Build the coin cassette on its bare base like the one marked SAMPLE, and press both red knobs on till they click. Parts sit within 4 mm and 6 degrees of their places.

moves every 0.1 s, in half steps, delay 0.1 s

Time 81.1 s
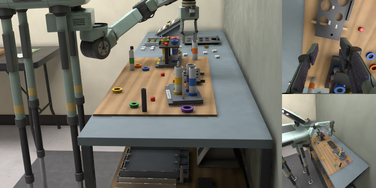C518 R557581702499600500400499493044e506552767

R526504609e454502540
R526504609502500498500e449490535
R524502612e456498531
R526504609e470512527
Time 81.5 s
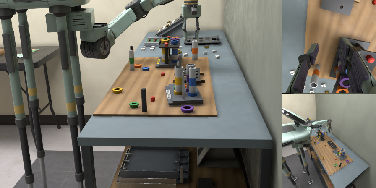C518 R562582726500600500400500493044e496552776

R526506611e477514522
R524504614
R523504606
R522504600e483488505
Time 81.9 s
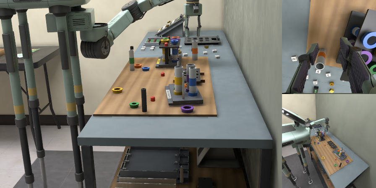C518 R568583752500600500400500493044e490555782

R520506586e484482501
R515508566e492494501
R511512545
R508514525
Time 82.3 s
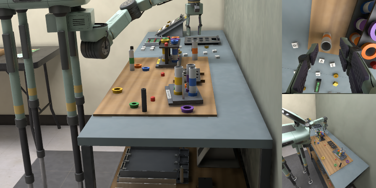C518 R571584766500600500400500493044e488553782

R504510510
hold
hold
hold
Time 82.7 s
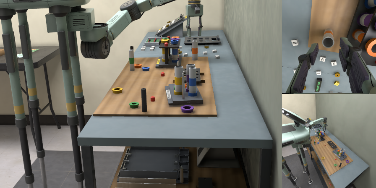C518 R572586769500600500400500493044e488555782

R502524498
R502548498
R502558500
R500554500
